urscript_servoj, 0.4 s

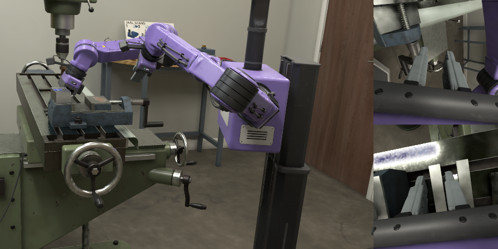R joints 112 -6 58 42 100 71 3, 704 38 972, 44 16 -89, 35 -94 0, 32. L joints 130 64 80 124 105 61 47, 438 80 1114, 34 -69 -64, -9 -70 70, 28. Torso joints 653. Base. Camera 374 1550 1364, -7 -96 -27, -100 5 8
servoj([1.9544, -0.0999, 1.0168, 0.7302, 1.7403, 1.2325, 0.0489]) # right
rq_move(170) # right
servoj([2.2738, 1.1207, 1.4012, 2.1618, 1.8396, 1.0694, 0.8248]) # left
rq_move(180) # left
set_torso([0.653])
set_base([0.000, 0.000, 0.0000])

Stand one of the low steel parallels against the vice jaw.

servoj([1.9434, -0.1069, 1.0157, 0.7180, 1.7376, 1.2244, 0.0493]) # right
servoj([2.2725, 1.1221, 1.4014, 2.1619, 1.8408, 1.0680, 0.8238]) # left
set_base([0.000, 0.000, -0.0001])
